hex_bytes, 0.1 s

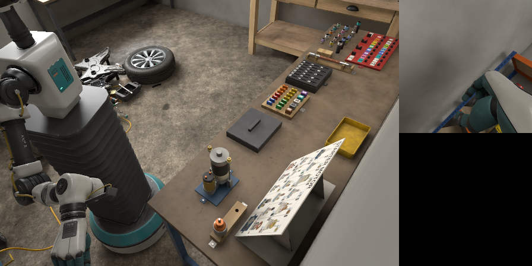R -356 696 188, 6 82 -57, 21 -57 -80, 11, tips 15 28 124, 15 65 125, 7 43 74, -10 40 66, -21 39 60. Base. Camera 970, -7 73 68, 100 10 0

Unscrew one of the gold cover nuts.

8947377E98937E4832E3C800800800800800800800800800800800800800800800800800800
